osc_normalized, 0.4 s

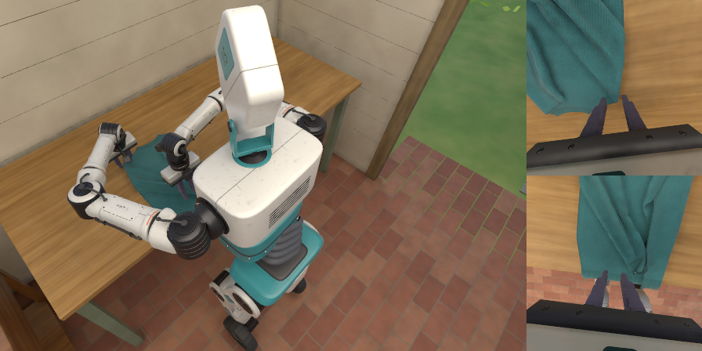R 325 70 83, -2 -1 -100, -3 -100 1, 30. L 658 139 49, 34 -7 -94, 3 100 -7, 36. Base. Camera -301 388 1053, 39 -46 -79, -74 -67 2

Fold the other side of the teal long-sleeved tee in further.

[-0.046, 0.387, -0.222, -0.008, 0.027, -0.002, 0.53, 0.000, 0.000, -0.032, 0.000, 0.000, 0.000, 0.43, 0.000, 0.000, 0.000]
